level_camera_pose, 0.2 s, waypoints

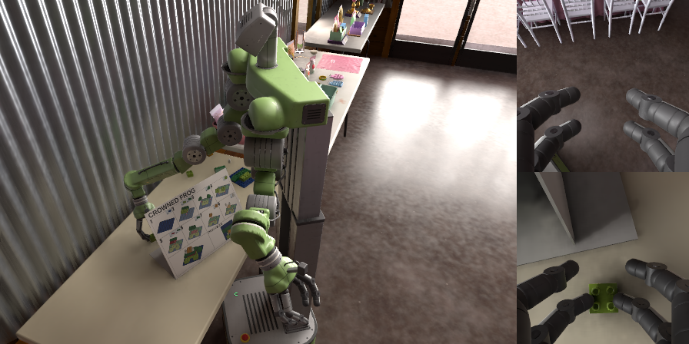R -456 1237 1167, 27 88 -40, -82 0 -57, 44, tips 18 -30 147, 18 30 147, -18 17 145, -18 -17 145. L 118 829 533, 54 77 -35, -54 0 -84, 43, tips 18 30 146, 18 -30 147, -18 -30 147, -18 30 147. Base. Camera 1279, 0 60 80, 100 -1 0
R386809542527588460418500443044t500500500i500500500m500500500r500500500 L529707383554577465446500416043t500500500i500500500m500500500r500500500 B500500500

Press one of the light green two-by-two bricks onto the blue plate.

R386801542526587459416500446044m500485494r500515494 Li500500499m500500499r500500499
